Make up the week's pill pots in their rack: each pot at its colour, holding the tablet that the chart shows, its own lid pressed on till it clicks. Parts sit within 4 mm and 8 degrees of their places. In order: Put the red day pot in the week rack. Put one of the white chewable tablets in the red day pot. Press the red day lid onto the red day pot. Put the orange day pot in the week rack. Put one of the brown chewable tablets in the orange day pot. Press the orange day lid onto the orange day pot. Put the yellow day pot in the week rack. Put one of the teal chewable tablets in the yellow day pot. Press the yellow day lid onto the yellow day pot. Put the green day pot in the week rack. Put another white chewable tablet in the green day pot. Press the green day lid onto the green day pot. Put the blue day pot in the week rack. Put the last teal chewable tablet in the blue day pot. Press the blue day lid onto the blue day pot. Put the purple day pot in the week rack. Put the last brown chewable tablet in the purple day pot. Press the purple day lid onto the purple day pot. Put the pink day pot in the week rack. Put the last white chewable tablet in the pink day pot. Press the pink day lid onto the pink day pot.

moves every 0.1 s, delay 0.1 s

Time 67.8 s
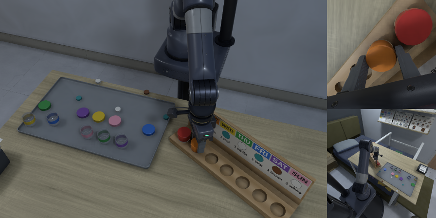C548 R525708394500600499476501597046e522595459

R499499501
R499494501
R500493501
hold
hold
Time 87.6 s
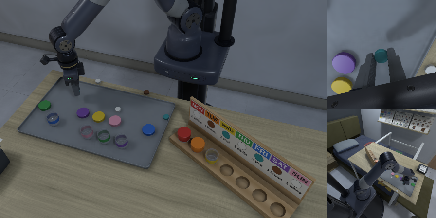C548 R415708456500600500476500597021e469593489

R500499500
hold
R501497499
R507486496
R515475492
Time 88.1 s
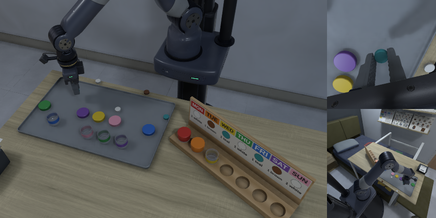C548 R415706456500600500476500597021e470592489

R528472485
R539475478
R545481474
R546485473
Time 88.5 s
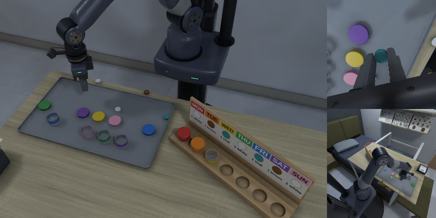C548 R431694447499600500476500597021e484585490

R547489473
R549491472
R549493472
R547494472
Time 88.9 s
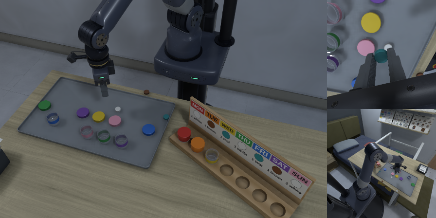C548 R451690434499600500476500597021e494581488

R548496472
R549497472
R548497472
R547496472
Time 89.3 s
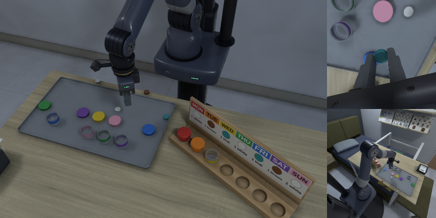C548 R470689423499600500476500597021e501581485

R548497471
R548497472
R548498471
R547498471
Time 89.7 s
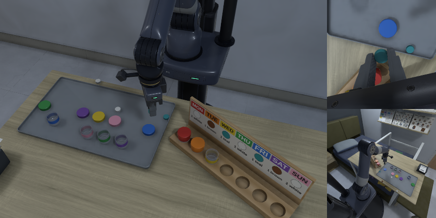C548 R491688411499600500476500597021e508582480

R548500471
R548501472
R547503473
R547506472
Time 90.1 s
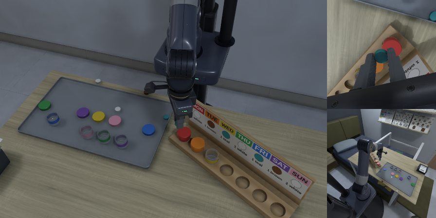C548 R512688398499600500477500597021e515586472

R545511473500500499500
R544516474
R534524480
R524531486499500499500
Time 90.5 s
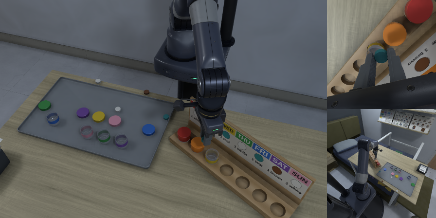C548 R531694386499600501476499597021e523593461

R511528494
R502520499
R499510501
R499503501
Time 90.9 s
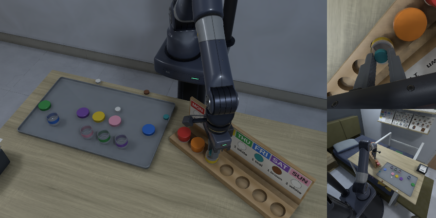C548 R536705383500600500477500597021e527600454

hold
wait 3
R499499502
R498498502
R498498502
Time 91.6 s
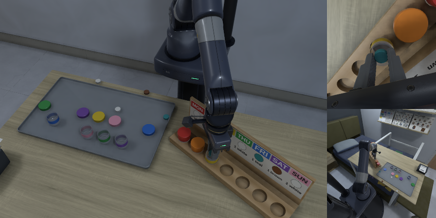C548 R536705383500600500476500597021e527600454

hold
hold
R500500501
R501500501500500500507
hold
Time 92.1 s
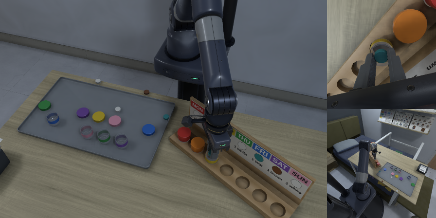C548 R536706383500600500476500597027e527600454

hold
hold
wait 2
R496484503
R491469505
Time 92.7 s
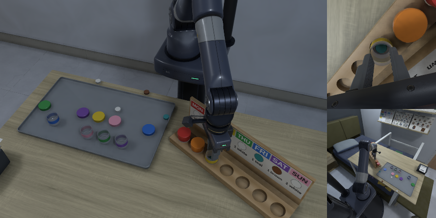C548 R535703384500600500476500597028e526599455

R477465512
R463470519500500500536
R454477523
R451484525
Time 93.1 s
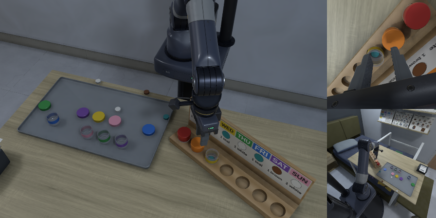C548 R524691389500600499476500597037e522592462

R449489526
R450492526
R449495526
R449497526
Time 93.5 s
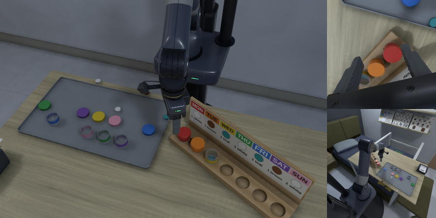C548 R502687400500600500476500597064e513586472

R448500526
R448502526
R449504526
R449505526
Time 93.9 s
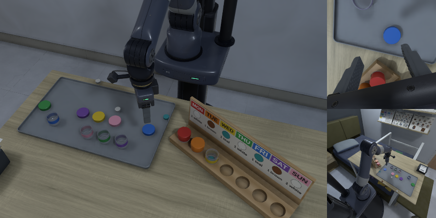C548 R477688413501600500476500597064e503583479

R449507526
R450510526
R450512525
R451515524500500501500
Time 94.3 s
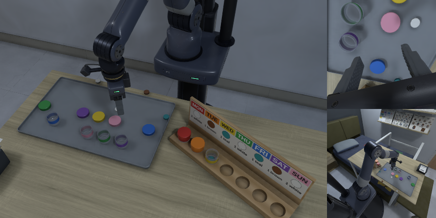C548 R458691422501600500476500597064e496584481

R455521523
R462526520
R474527513
R487523506
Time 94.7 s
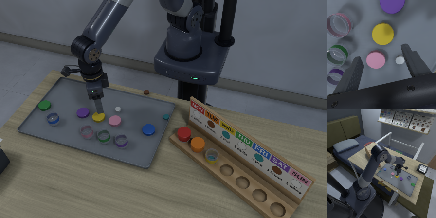C548 R439703432501600500476500597064e483589480

R495513502
hold
hold
hold
R501499501
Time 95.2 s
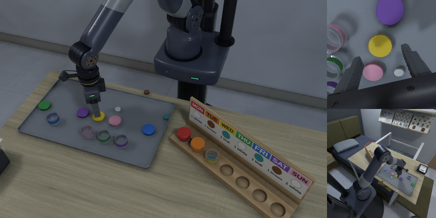C548 R438706432500600500476500597064e481591479

hold
R500504500
R500513500
R500520500
R500522499
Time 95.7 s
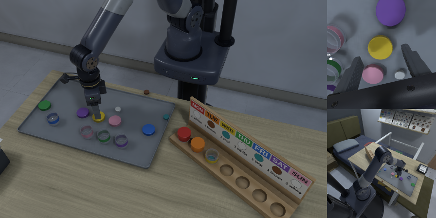C548 R438711432500600500476500597064e479593477

R500518499
R500512500
R501506501500500500473
R501503501
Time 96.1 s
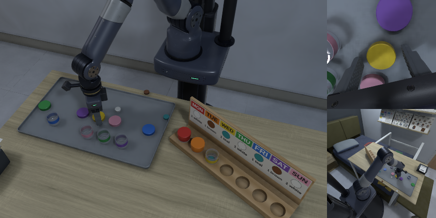C548 R438717432500600500476500597064e477596474

hold
R500500501
hold
hold
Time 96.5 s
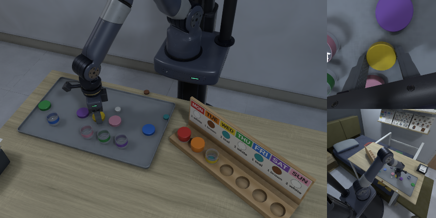C548 R438717432500600500476500597045e477596474

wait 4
R501500500
hold
hold
hold
R501491501
R501481501
R500476500
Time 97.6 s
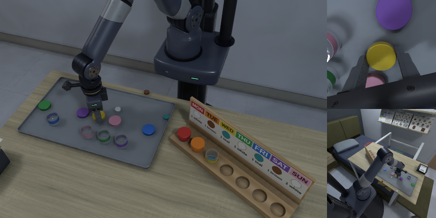C548 R438714432500600500476500597045e478594475

R500478500
R500487501
hold
R500499500
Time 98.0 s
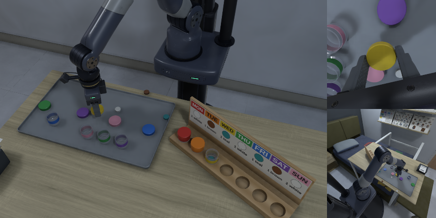C548 R438708432500600500476500597045e481592478

hold
R502497500
R507486498
R515473494
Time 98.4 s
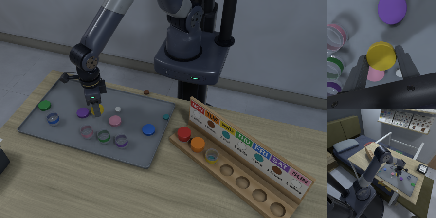C548 R438707431500600500476500597045e481591478

R528469487
R540472481
R546478478
R548482478
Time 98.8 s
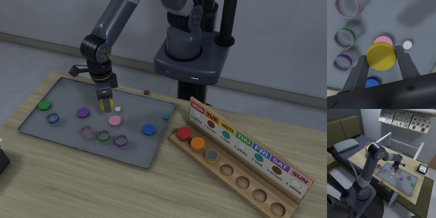C548 R452694425499600500476500597045e490586481

R550485477
R550488477
R550490476
R550491476
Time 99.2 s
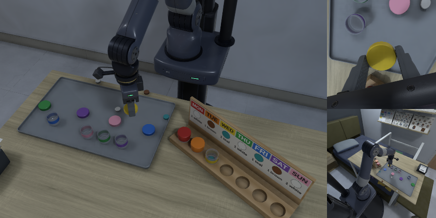C548 R476688413499600500476500597045e503583479

R551493476
R552495476
R551497476
R550499476
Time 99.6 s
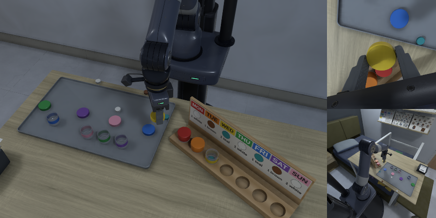C548 R499685402499600500476500597045e511584475

R551502475
R551504476
R549508477
R548513477
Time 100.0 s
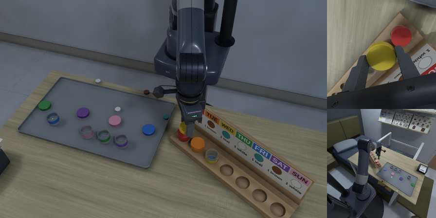C548 R521688391499600500476500597045e520589466

R544522479
R536528483
R520528491
R507525497
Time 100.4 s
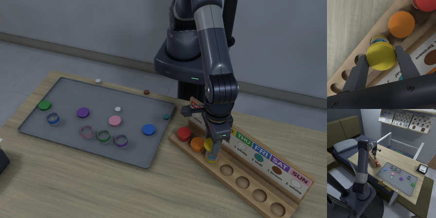C548 R536697384499600500476499597045e526596458

R500514501
R499504501
hold
hold
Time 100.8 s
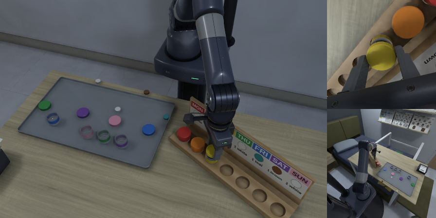C548 R536703383500600500476500597045e527599455

hold
hold
R498498501
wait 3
R499503502
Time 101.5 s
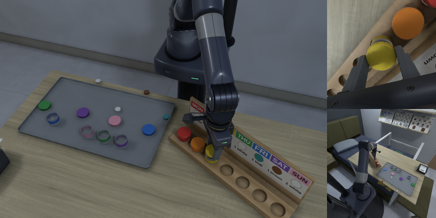C548 R536702383500600500476500597045e527599455

R499507502
R499509502
R500508501
R500508501
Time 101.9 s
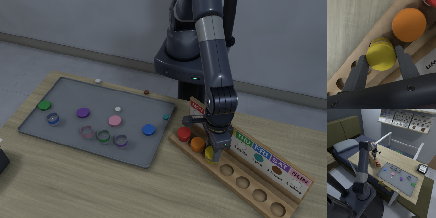C548 R536706384500600500476500597045e527600454

R499508501
R499507501
R499509502
R499509502
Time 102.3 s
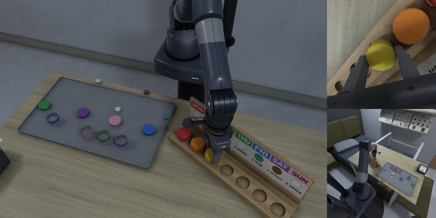C548 R536708383500600499476501597046e527601453

hold
hold
hold
R500499502
R500494502
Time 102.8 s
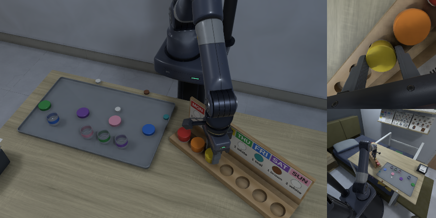C548 R536708384500600500476500597045e527601453

R499493501
hold
hold
hold
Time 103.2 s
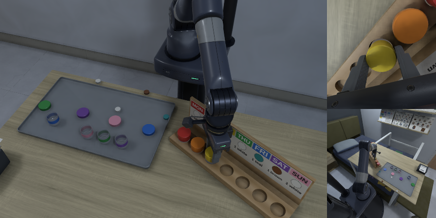C548 R536707384500600500476500597045e527600454

R500502501
R500504501500500500514
R500503501500500500505
hold
hold
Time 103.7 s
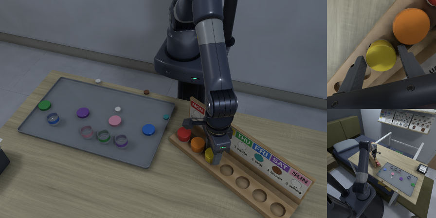C548 R536708384499600500476500597057e527601453

hold
hold
R498485502
R495470502
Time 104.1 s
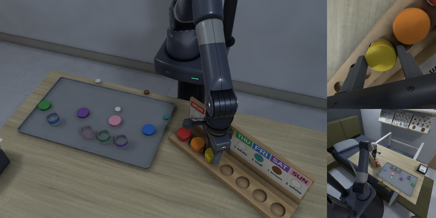C548 R536708384499600500476500597050e527601453

R482463505
R467467509
R456474512
R451481514500500500508
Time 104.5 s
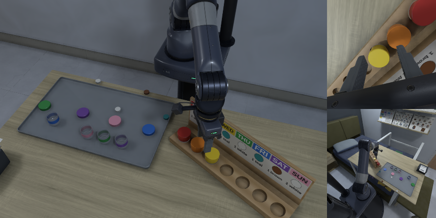C548 R526693386500600500476500597050e523594460

R447487515
R445491515
R445494515
R446497514
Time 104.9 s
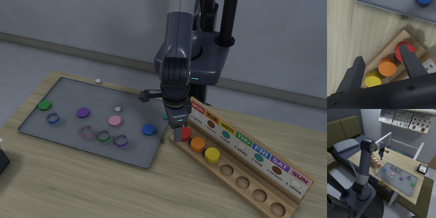C548 R503688392500600500476500597058e513589466

R445501515
R446504515
R446506514
R446508514
